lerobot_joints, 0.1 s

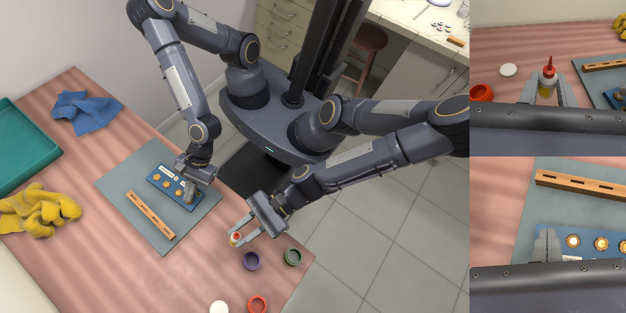R joints 1 48 37 110 85 -45 80, 506 0 63, 50 15 -85, 29 -96 0, 0. L joints 42 27 40 131 -1 -31 139, 517 193 137, 86 -25 -44, -28 -96 0, 26. Torso joints 483. Base. Camera 681 280 841, -41 -30 -86, -66 75 5
{"right_j1.pos": 0.7, "right_j2.pos": 48.1, "right_j3.pos": 36.8, "right_j4.pos": 109.9, "right_j5.pos": 85.4, "right_j6.pos": -44.5, "right_j7.pos": 80.4, "right_grip.pos": 0, "left_j1.pos": 42.4, "left_j2.pos": 26.5, "left_j3.pos": 40.1, "left_j4.pos": 131.5, "left_j5.pos": -1.3, "left_j6.pos": -30.6, "left_j7.pos": 138.9, "left_grip.pos": 23, "t1.pos": 483.2, "forward.pos": 0.0, "left.pos": 0.0, "turn_left.pos": 0.0}

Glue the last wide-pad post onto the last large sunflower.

{"right_j1.pos": 0.8, "right_j2.pos": 48.3, "right_j3.pos": 36.7, "right_j4.pos": 109.8, "right_j5.pos": 85.2, "right_j6.pos": -44.4, "right_j7.pos": 80.4, "right_grip.pos": 3, "left_j1.pos": 42.4, "left_j2.pos": 26.5, "left_j3.pos": 40.1, "left_j4.pos": 131.5, "left_j5.pos": -1.3, "left_j6.pos": -30.6, "left_j7.pos": 138.9, "left_grip.pos": 21, "t1.pos": 483.2, "forward.pos": 0.1, "left.pos": 0.0, "turn_left.pos": 0.0}
